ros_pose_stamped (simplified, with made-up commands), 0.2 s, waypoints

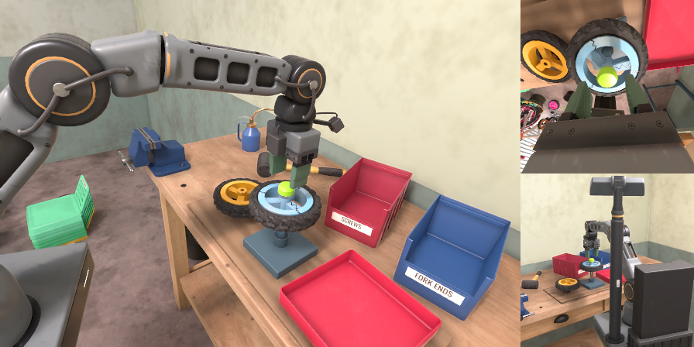R 607 80 224, 0 0 -100, 32 -95 0, 54. Camera 390 -392 519, 27 82 -50, 96 -29 5
pose: {position: {x: 0.6072, y: 0.0804, z: 0.2243}, orientation: {x: -0.987, y: -0.163, z: -0.001, w: 0.001}}
gripper: {position: 0.0537}

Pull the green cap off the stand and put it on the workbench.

pose: {position: {x: 0.6071, y: 0.0804, z: 0.2055}, orientation: {x: -0.987, y: -0.158, z: -0.001, w: 0.003}}
gripper: {position: 0.0540}
